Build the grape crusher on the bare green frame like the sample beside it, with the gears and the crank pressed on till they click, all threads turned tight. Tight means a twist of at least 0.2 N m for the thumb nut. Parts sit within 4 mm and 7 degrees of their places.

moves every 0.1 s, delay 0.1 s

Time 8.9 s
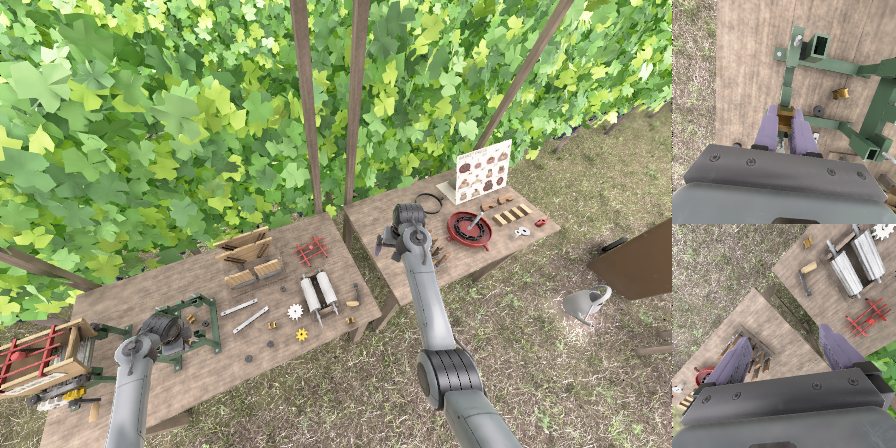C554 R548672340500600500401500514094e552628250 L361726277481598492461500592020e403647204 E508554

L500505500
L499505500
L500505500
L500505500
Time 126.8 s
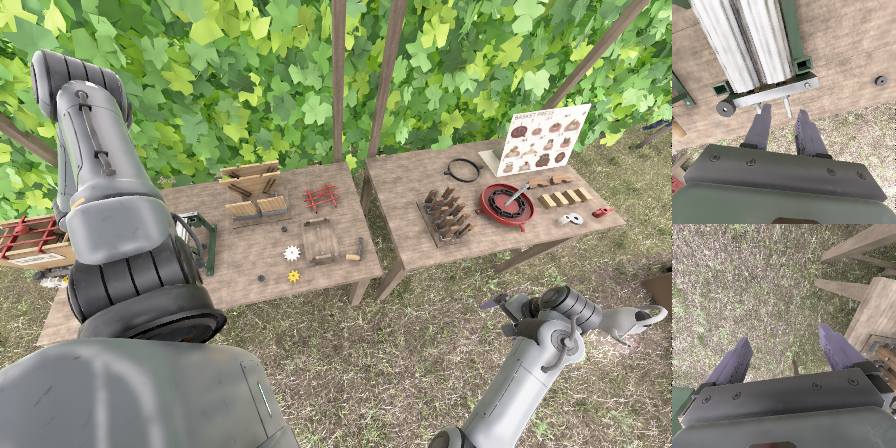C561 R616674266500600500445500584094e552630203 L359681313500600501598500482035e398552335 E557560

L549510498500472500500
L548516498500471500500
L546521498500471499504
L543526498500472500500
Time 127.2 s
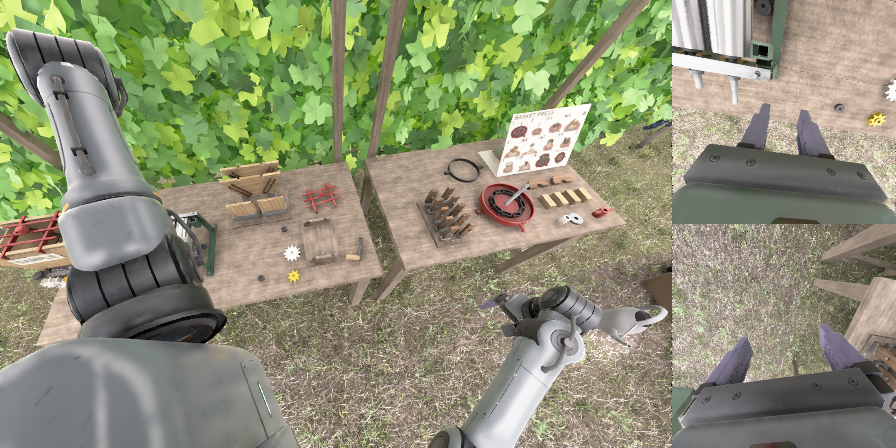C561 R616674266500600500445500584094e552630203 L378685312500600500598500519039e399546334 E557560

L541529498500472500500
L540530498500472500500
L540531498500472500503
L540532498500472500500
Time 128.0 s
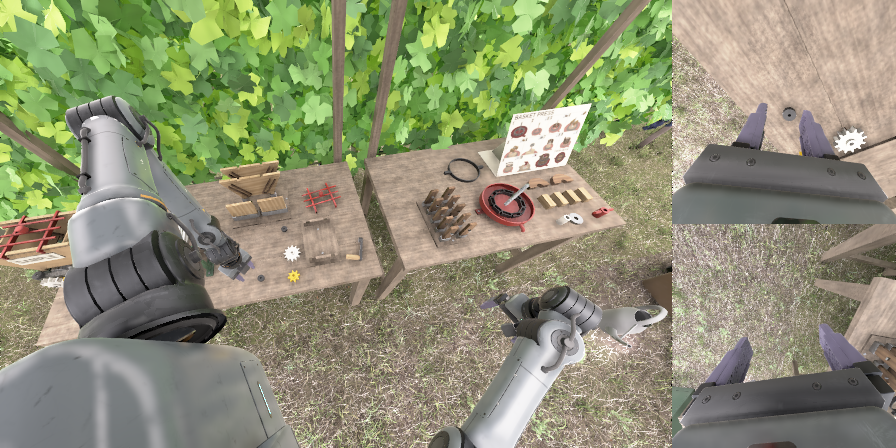C561 R616674266500600500445500584094e552630203 L414710311500600500550500586046e395572336 E557560

L512519499500491500500
L503511501
hold
hold
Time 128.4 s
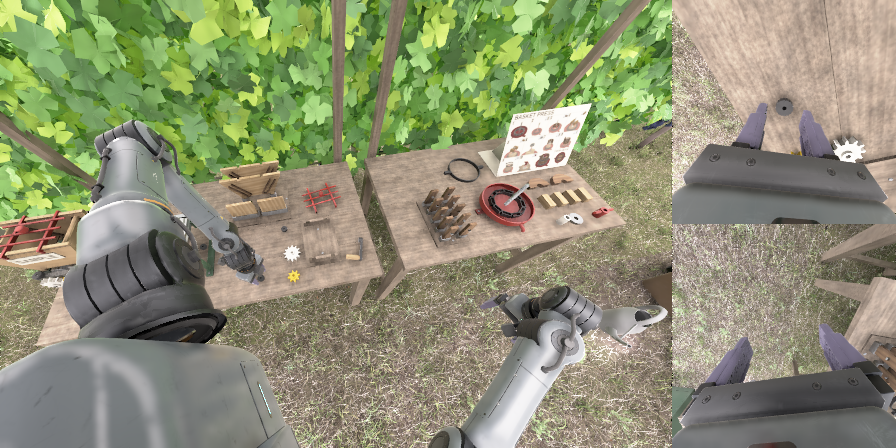C561 R616674266500600500445500584094e552630203 L423720311500600500530500595046e396583335 E557560

hold
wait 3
L500508500
L500516500500499500490
L500518499
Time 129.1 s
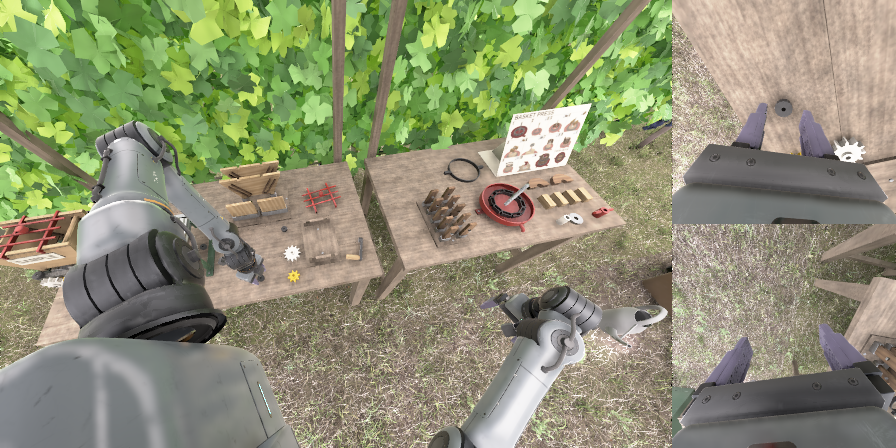C561 R616674266500600500445500584094e552630203 L423721311500600500530500595046e397584335 E557560

L500515500
L500509500
hold
hold
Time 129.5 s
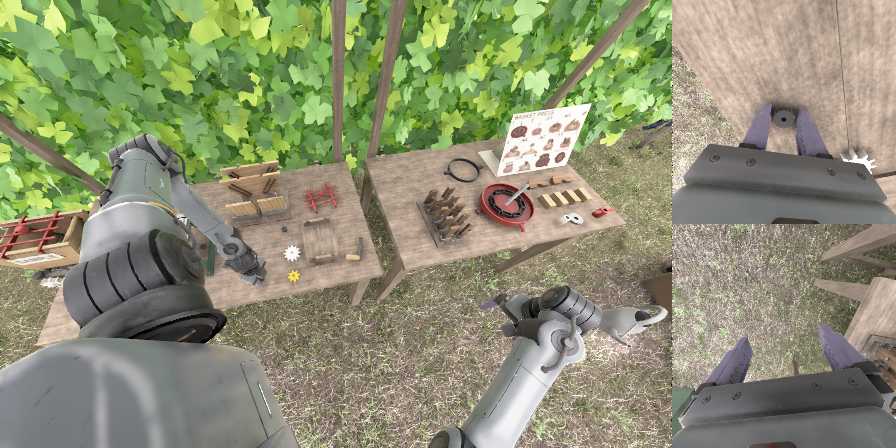C561 R616674266500600500445500584094e552630203 L423728311500600500529500596036e397590334 E557560

L500500500499500500464
hold
hold
hold
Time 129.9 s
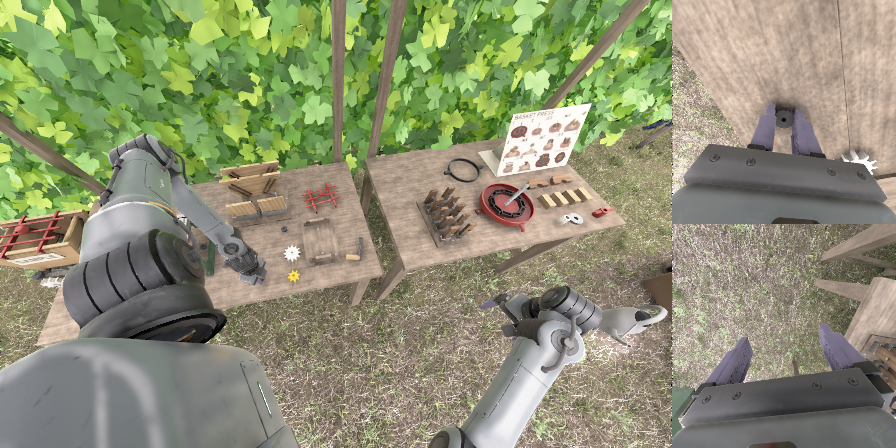C561 R616674266500600500445500584094e552630203 L423728311500600499529501596025e397590334 E557560

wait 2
L496489501501498500500
L489478502501494500500
L475470505500487500500
L465467506499481500500
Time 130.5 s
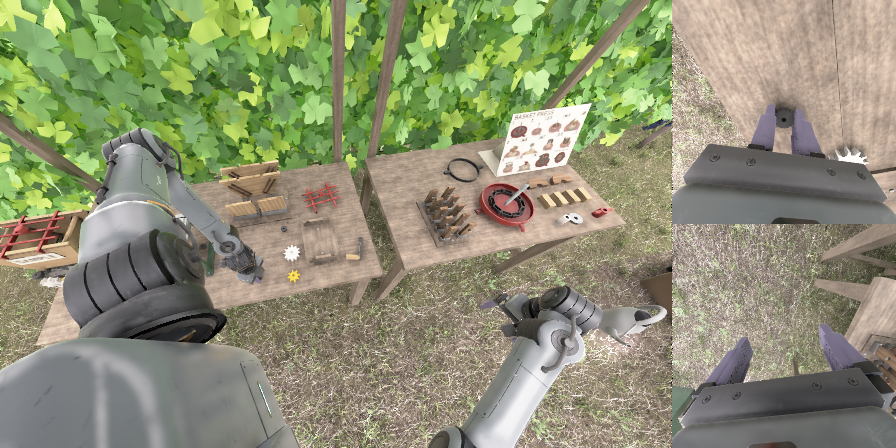C561 R616674266500600500445500584094e552630203 L422725311500600500527500596025e396585335 E557560

L460465507500479500500
L459466507500478500500
L459467507500478500500
L458467508500478500500
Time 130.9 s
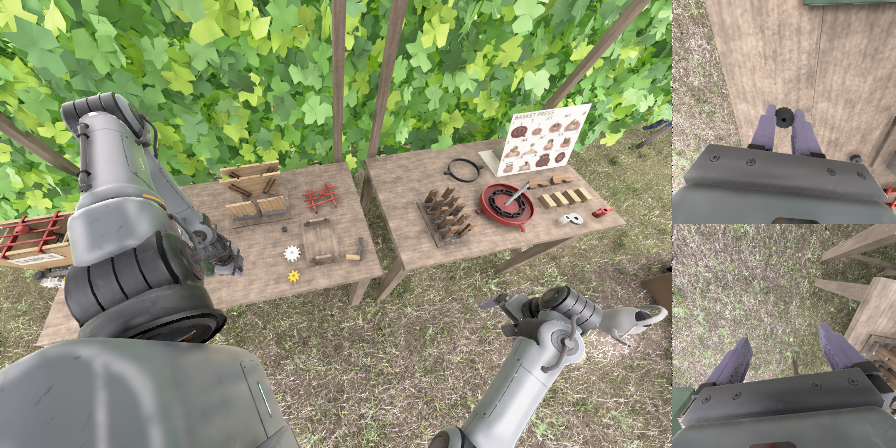C561 R616674266500600500445500584094e552630203 L404709314500600500494500600025e395566335 E557560

L458469508500478499500
L456470508500478499500
L455471508500479500500e501477495
L455472508500479500500
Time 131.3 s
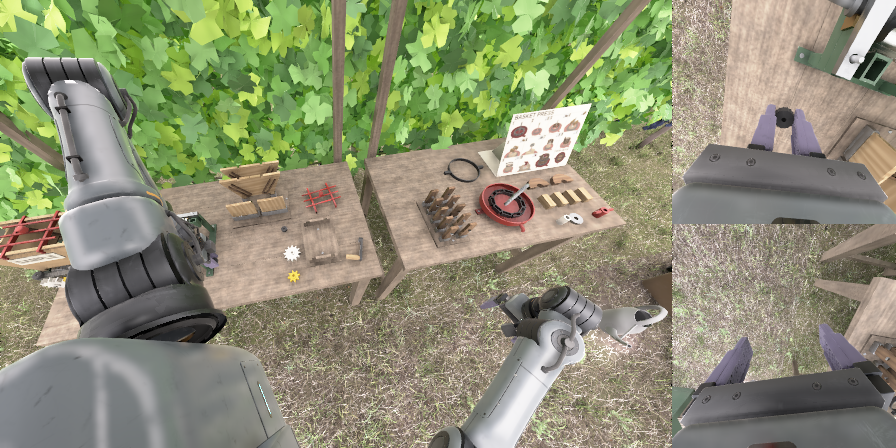C561 R616674266500600500445500584094e552630203 L386695317500600500462500592025e397552335 E557560

L459476508500480500500
L464481507500483500500
L477493504500489500500
L490504502500495500500
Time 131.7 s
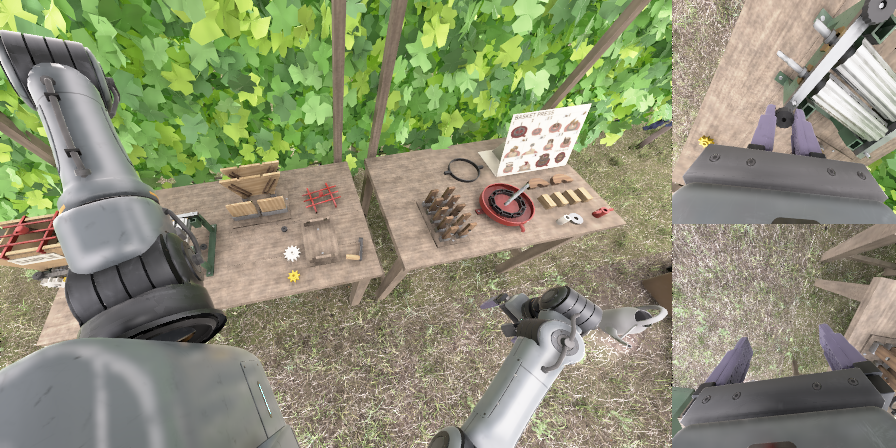C561 R616674266500600500445500584094e552630203 L368684320500600500436500577025e397546333 E557560

L498507500
hold
hold
hold
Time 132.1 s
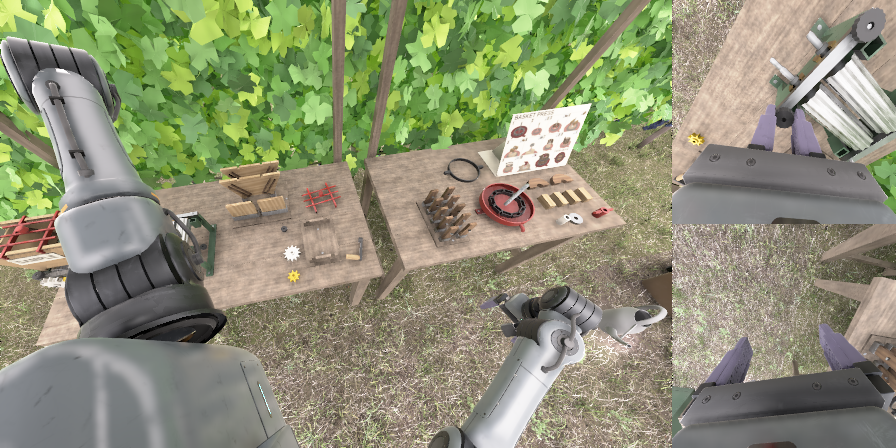C561 R616674266500600500445500584094e552630203 L365685321500600500433500574025e396548333 E557560

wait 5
L499501500
L499503500
L500505500
L500505500
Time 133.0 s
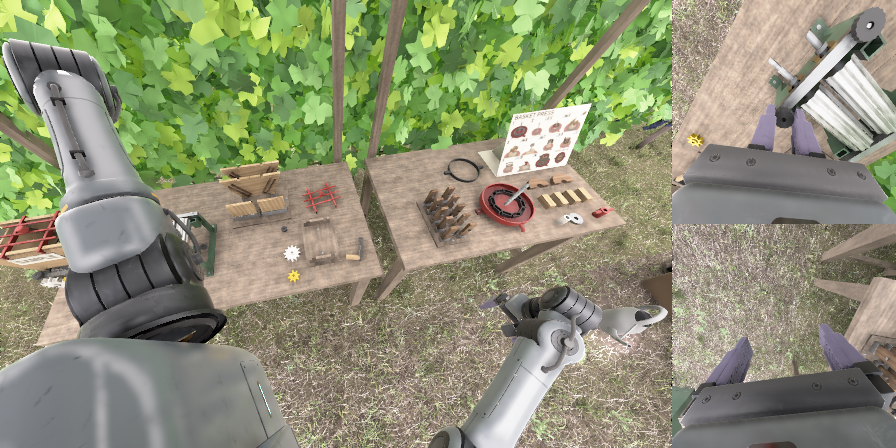C561 R616674266500600500445500584094e552630203 L365686321500600500433500574025e396549333 E557560

L500505499
L500507500
L500500500
hold
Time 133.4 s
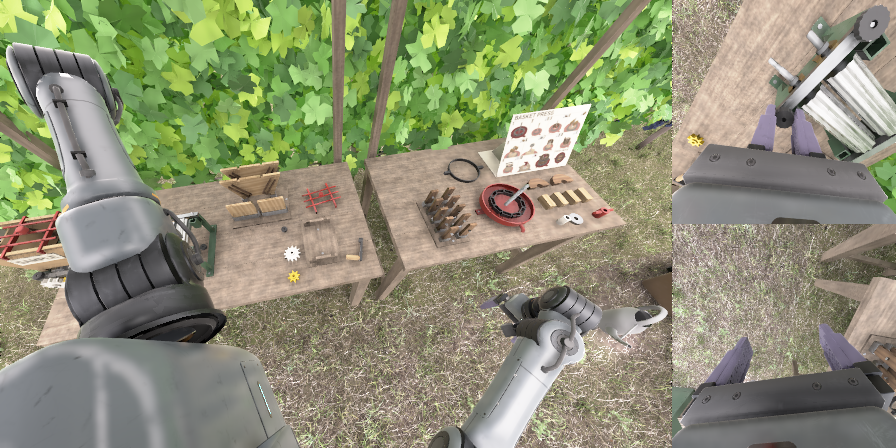C561 R616674266500600500445500584094e552630203 L365687321501600500433501574025e396550333 E557560

hold
hold
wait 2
L501501500
L501502500
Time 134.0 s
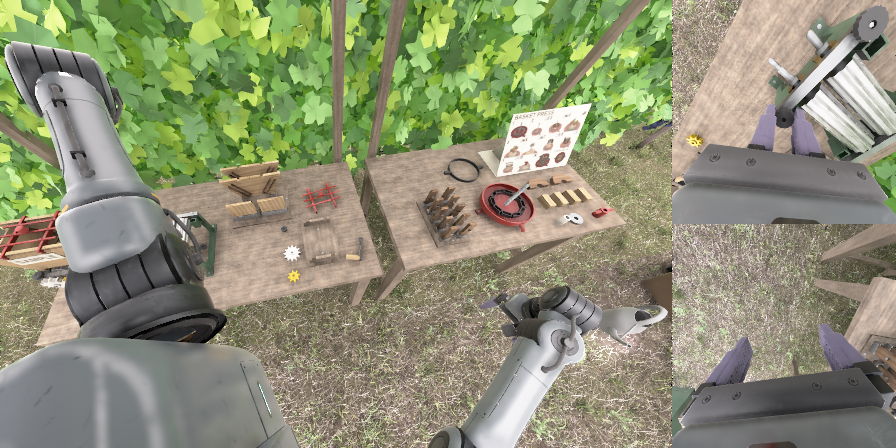C561 R616674266500600500445500584094e552630203 L365687321500600500433500574025e396549333 E557560

L501502500
L500501499
hold
L499500499
